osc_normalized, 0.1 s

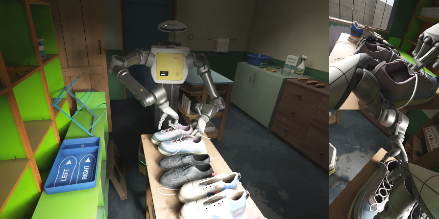R 655 -38 293, 9 -19 -98, -10 98 -20, 58, tips 10 0 134, 17 102 136, 7 47 80, -11 43 71. L 647 76 237, 7 -77 -63, -100 -7 -2, 66, tips 12 -7 134, 28 -89 135, 9 -90 135, -10 -93 131. Base. Camera 1611 -123 869, -90 6 -43, 4 100 5

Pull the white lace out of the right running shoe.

[0.000, 0.000, 0.033, -0.114, -0.012, -0.007, -0.11, 0.000, 0.000, 0.000, 0.000, 0.000, 0.000, 0.000, 0.000, 0.000, 0.000, 0.000, 0.000, 0.000, 0.000, 0.000, 0.000, 0.000, 0.000, 0.01, 0.000, 0.000, 0.000, 0.000, 0.000, 0.000, 0.000, 0.000, 0.000, 0.000, 0.000, 0.000, 0.000, 0.000, 0.000]
